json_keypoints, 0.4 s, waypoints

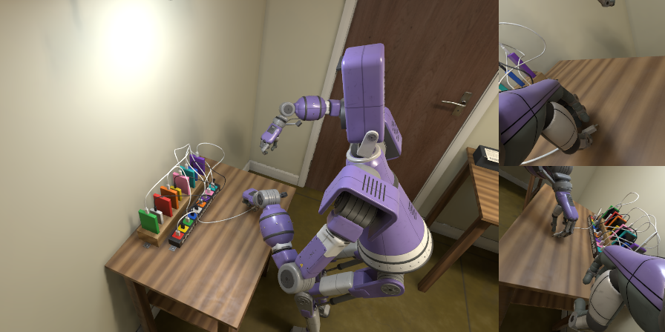R 464 -270 120, 1 3 -100, 35 94 3, 16, tips 17 25 107, 17 68 108, 7 44 74, -10 40 66. L 428 -2 22, 2 -12 -99, -84 54 -8, 18, tips 15 -30 124, 24 -64 125, 7 -63 125, -10 -40 66. Base. Camera 178 860 1049, 24 -71 -66, -92 -38 8
{"right": {"points": [461.9, -273.3, 239.6, 457.3, -286.4, 119.1, 469.8, -252.9, 120.3], "thumb": [17.4, 25.2, 106.5], "index": [17.0, 68.4, 108.0], "middle": [6.6, 43.7, 73.6], "ring": [-9.9, 40.0, 66.2]}, "left": {"points": [426.1, 12.0, 141.0, 412.3, 8.1, 20.4, 444.4, -12.8, 23.5], "thumb": [14.5, -30.2, 124.0], "index": [23.8, -63.9, 125.0], "middle": [6.5, -63.5, 125.0], "ring": [-9.9, -40.3, 66.0]}, "base": [0.0, 0.0, 0.000]}

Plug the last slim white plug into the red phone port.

{"right": {"points": [461.9, -273.3, 239.6, 457.6, -286.2, 119.1, 469.6, -253.0, 120.2], "thumb": [17.3, 25.6, 106.5], "index": [17.3, 68.4, 107.5], "middle": [6.7, 43.6, 72.9], "ring": [-9.9, 40.0, 66.3]}, "left": {"points": [427.3, 13.0, 132.2, 415.7, 6.1, 12.0, 441.2, -10.4, 14.3], "thumb": [14.5, -34.2, 124.0], "index": [23.8, -59.9, 125.0], "middle": [6.5, -59.5, 125.0], "ring": [-9.9, -40.3, 66.1]}, "base": [0.0, -0.1, 0.000]}
